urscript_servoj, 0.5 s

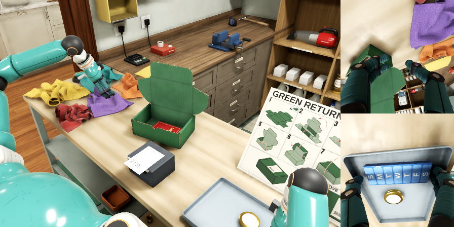R joints 142 132 -96 112 107 -100 -152, 350 -502 886, 3 10 -99, -96 28 0, 126, tips 0 -83 141, 12 82 142, -12 82 142. L joints 151 85 -88 102 104 -82 -82, 573 232 1033, 43 -14 -89, 63 75 18, 35, tips 0 27 145, 12 -25 146, -12 -25 146. Torso joints 300. Base. Camera -128 -489 1555, 71 44 -55, 51 -86 -2
servoj([2.4777, 2.2970, -1.6783, 1.9558, 1.8726, -1.7380, -2.6612]) # right
rq_move(0) # right
set_thumb([0.000, -0.083, 0.141]) # right
set_index([0.012, 0.082, 0.142]) # right
set_middle([-0.012, 0.082, 0.142]) # right
servoj([2.6368, 1.4899, -1.5287, 1.7732, 1.8169, -1.4373, -1.4396]) # left
rq_move(184) # left
set_thumb([0.000, 0.027, 0.145]) # left
set_index([0.012, -0.025, 0.146]) # left
set_middle([-0.012, -0.025, 0.146]) # left
set_torso([0.300])
set_base([0.000, 0.000, 0.0000])

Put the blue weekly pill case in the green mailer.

servoj([2.4591, 2.3061, -1.7071, 1.9717, 1.8593, -1.6921, -2.6674]) # right
set_index([0.012, 0.082, 0.141]) # right
set_middle([-0.012, 0.082, 0.141]) # right
set_thumb([0.000, 0.027, 0.146]) # left
set_index([0.012, -0.026, 0.147]) # left
set_middle([-0.012, -0.026, 0.146]) # left
set_base([0.000, 0.000, -0.0002])
